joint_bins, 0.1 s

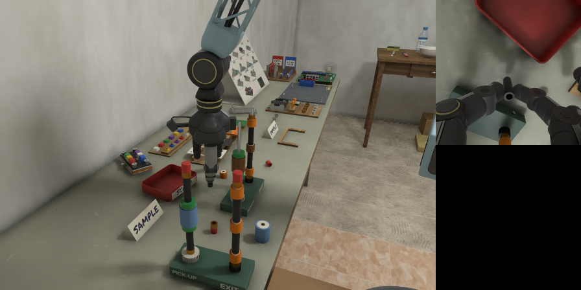R joints -29 41 -7 113 3 25 71, 623 233 65, 4 -4 -100, 64 -77 6, 8, tips 0 -16 176, 30 95 177, 0 15 178, -30 98 176. Torso joints 527. Camera 180 830 499, 51 -74 -43, -82 -57 0

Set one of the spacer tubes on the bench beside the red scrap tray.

128 128 128 128 128 128 128 0 128 128 128 128 128 128 128 128 128 128 128 128 128
